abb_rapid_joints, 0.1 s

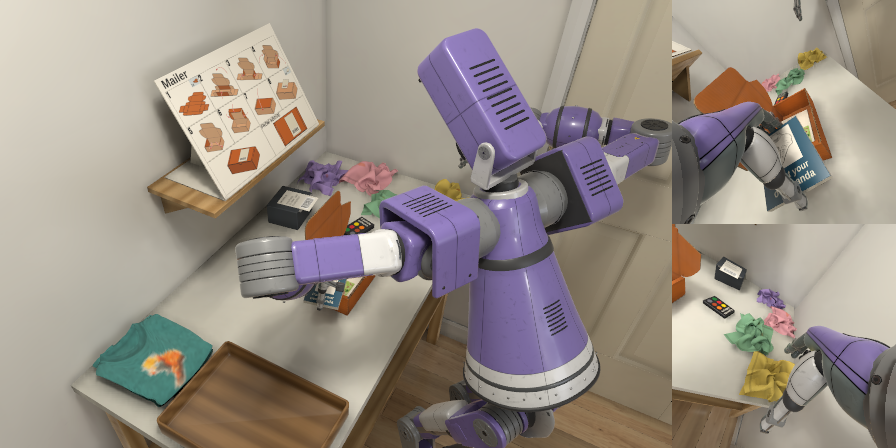R joints 67 95 -50 126 74 -48 23, 424 -338 999, 0 -1 -100, 97 26 0, 96, tips 15 -13 123, 21 106 124, 4 106 125, -13 107 122. L joints 13 107 -34 135 9 -4 61, 325 253 903, 10 -9 -99, -69 71 -14, 96, tips 15 13 122, 21 -107 123, 4 -107 124, -12 -107 121. Torso joints 452. Base. Camera -473 712 1875, 66 -40 -64, -51 -86 1
T_ROB_R: MoveAbsJ [66.8,94.6,-50.2,125.5,74.3,-47.9,23.4], vmax, fine, tool0;
T_ROB_R: g_MoveTo 96.0;
T_ROB_R: Set_thumb [15.2,-12.5,122.8];
T_ROB_R: Set_index [21.3,105.6,124.3];
T_ROB_R: Set_middle [4.1,106.4,125.1];
T_ROB_R: Set_ring [-12.7,106.8,121.9];
T_ROB_L: MoveAbsJ [12.8,106.9,-34.2,135.3,8.8,-4.2,61.2], vmax, fine, tool0;
T_ROB_L: g_MoveTo 96.0;
T_ROB_L: Set_thumb [14.7,13.5,122.4];
T_ROB_L: Set_index [20.8,-107.4,123.2];
T_ROB_L: Set_middle [4.0,-107.5,123.6];
T_ROB_L: Set_ring [-12.2,-106.7,120.9];
Set_torso [452.2];
Set_base [0.0,0.0,0.0];

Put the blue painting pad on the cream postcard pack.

T_ROB_R: MoveAbsJ [66.8,94.6,-50.3,125.5,74.4,-47.7,23.3], vmax, fine, tool0;
T_ROB_R: Set_thumb [15.3,-12.6,123.4];
T_ROB_R: Set_index [21.2,105.1,124.0];
T_ROB_R: Set_middle [4.1,106.2,125.2];
T_ROB_L: MoveAbsJ [-7.9,108.3,-11.2,135.0,13.1,-7.9,60.6], vmax, fine, tool0;
T_ROB_L: g_MoveTo 91.4;
T_ROB_L: Set_thumb [14.4,-16.9,126.5];
T_ROB_L: Set_index [20.8,-89.8,127.9];
T_ROB_L: Set_middle [4.7,-101.9,124.4];
T_ROB_L: Set_ring [-11.9,-98.2,122.8];
Set_base [0.1,0.1,0.0];
